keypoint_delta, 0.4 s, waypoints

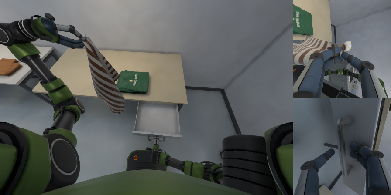R 87 1003 176, 9 58 81, 6 -82 57, 37, tips 0 -27 145, 12 26 147, -12 26 146. L -277 244 452, 83 47 29, 53 -82 -20, 0, tips 0 5 142, 12 -7 144, -12 -5 143. Base. Head 0 57. Camera 1714, 0 84 54, 100 0 0

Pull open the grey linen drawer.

R498485479500503498501496503t500498500i500502500m500502500 L500500500t500479487i500517491m500517492 B500500500 E499500
